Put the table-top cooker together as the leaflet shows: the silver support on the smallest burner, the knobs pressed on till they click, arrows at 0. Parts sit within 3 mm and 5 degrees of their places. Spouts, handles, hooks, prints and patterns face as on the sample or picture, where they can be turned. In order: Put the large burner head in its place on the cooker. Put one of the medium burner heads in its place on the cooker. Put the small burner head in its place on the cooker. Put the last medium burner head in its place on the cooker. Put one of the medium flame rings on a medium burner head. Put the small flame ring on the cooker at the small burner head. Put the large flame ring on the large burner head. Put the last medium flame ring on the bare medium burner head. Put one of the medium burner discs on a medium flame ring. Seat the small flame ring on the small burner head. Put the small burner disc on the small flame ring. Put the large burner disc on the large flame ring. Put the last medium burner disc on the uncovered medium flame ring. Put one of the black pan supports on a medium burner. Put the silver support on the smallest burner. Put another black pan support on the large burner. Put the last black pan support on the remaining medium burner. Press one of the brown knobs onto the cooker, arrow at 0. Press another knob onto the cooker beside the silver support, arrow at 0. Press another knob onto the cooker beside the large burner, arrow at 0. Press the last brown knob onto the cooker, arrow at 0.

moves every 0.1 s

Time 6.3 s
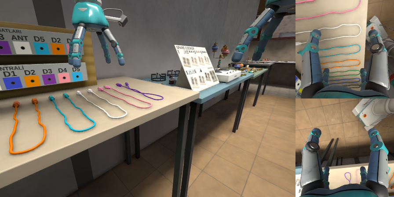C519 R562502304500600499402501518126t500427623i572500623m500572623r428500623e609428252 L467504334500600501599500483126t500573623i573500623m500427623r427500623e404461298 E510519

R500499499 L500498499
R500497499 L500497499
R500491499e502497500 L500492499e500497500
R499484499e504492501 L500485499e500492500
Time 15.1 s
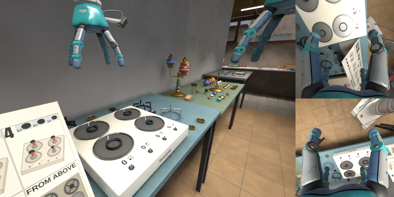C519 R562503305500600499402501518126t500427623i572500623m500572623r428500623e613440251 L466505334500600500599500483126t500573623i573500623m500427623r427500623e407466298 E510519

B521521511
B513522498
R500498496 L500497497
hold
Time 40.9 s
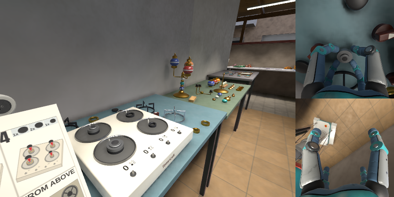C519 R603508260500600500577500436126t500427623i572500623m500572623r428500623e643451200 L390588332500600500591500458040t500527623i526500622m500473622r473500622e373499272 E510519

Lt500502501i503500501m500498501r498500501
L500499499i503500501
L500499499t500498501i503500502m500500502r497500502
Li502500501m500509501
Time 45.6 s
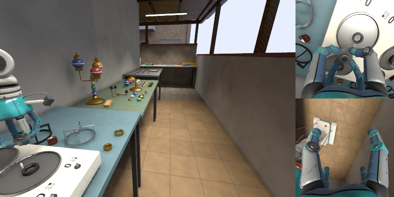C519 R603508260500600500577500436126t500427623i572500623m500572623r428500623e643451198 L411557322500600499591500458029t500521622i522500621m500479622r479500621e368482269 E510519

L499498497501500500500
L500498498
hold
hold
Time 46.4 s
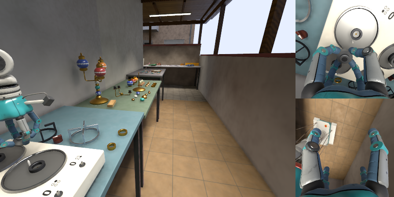C519 R603508260500600500577500436126t500427623i572500623m500572623r428500623e643451200 L411557323500600500591500458029t500521622i522500621m500479622r479500621e368482269 E510519

hold
B500500500 E502501
E518508
E548522
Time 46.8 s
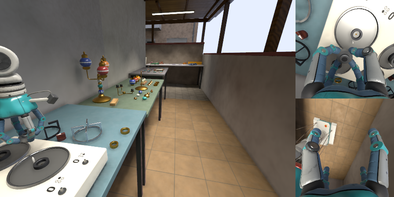C520 R604508256500600500574500433126t500427623i572500623m500572623r428500623e642450194 L415557326500600500589500454029t500521622i522500621m500479622r479500621e370482274 E512520

E582537
E608549
E618554
E610551
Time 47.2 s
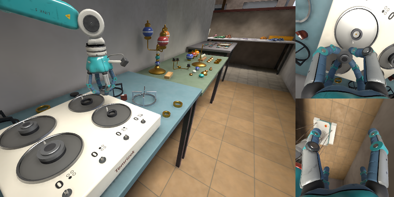C532 R609502209500600500538500407126t500427623i572500623m500572623r428500623e616444136 L470551354500600500560500420029t500521622i522500621m500479622r479500621e406476328 E538532

E584539
E550523
hold
hold
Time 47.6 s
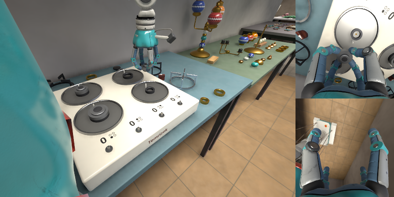C538 R604499186500600500515500401126t500427623i572500623m500572623r428500623e594441114 L501548359500600500540500408029t500521622i522500621m500479622r479500621e433473348 E551538

hold
hold
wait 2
L503502491500506500500
L506505482500513500500
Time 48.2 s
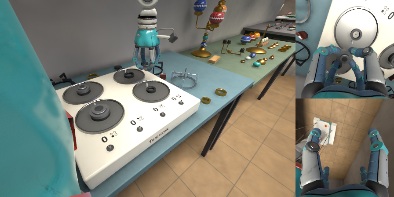C538 R603499185500600500515500401126t500427623i572500623m500572623r428500623e593441113 L502548358500600500536500407029t500521622i522500621m500479622r479500621e434473348 E552538

L507507479500515500500
L507508480500515500500
L505512483499516499500
L504514488499514499500
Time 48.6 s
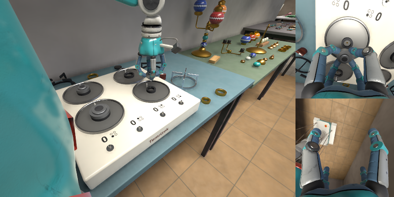C538 R603499185500600500515500401126t500427623i572500623m500572623r428500623e593441113 L505553349500600500514500401029t500521622i522500621m500479622r479500621e436476348 E552538

L502509493500508500500
hold
L499499499500501500500
hold
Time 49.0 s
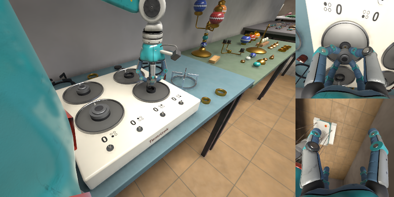C538 R603499185500600500515500401126t500427623i572500623m500572623r428500623e593441113 L506556348500600500506500400029t500521622i522500621m500479622r479500621e437478348 E552538

hold
L500507499
L500514498
L500513498
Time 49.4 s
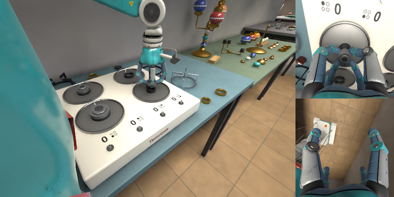C538 R603499185500600500515500401126t500427623i572500623m500572623r428500623e593441113 L506559347500600500506500400029t500521622i522500621m500479622r479500621e438480348 E552538

L499508500t500468476i461499470m499543462r538499472
L499506500
L499505499
L500504499
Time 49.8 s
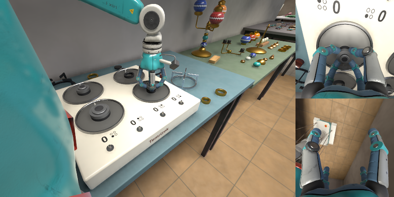C538 R603499185500600500515500401126t500427623i572500623m500572623r428500623e593441113 L506563347500600500506500400029t500521622i521500621m500479622r479500621e439482348 E552538

L500503500
hold
hold
Lt500475484i468499480m499536474r531499481
